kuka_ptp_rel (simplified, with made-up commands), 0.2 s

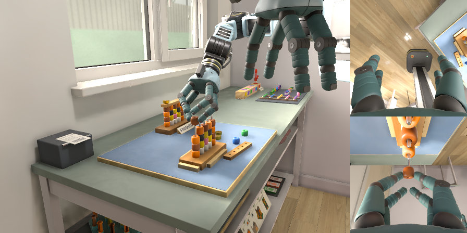R joints 100 65 -114 126 -117 33 120, 489 -123 162, 50 49 -71, -70 71 0, 17, tips 19 -16 131, 19 17 131, -19 10 128, -19 -11 128. L joints 114 48 -97 105 -72 97 -33, 446 185 289, 0 0 -100, 0 -100 0, 112, tips 19 66 131, 19 -66 131, -19 -66 131, -19 66 131. Torso joints 638. Base. Camera 684 526 337, -21 -94 -26, -97 23 -4

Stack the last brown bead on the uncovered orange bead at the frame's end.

R: PTP_REL {A1 0.50, A2 -4.25, A3 -0.77, A4 -2.89, A5 3.38, A6 3.81, A7 -0.90}
R: GRIP(2.6)
L: PTP_REL {A1 0.04, A2 -0.03, A3 0.03, A4 -0.09, A5 0.05, A6 0.07, A7 -0.04}
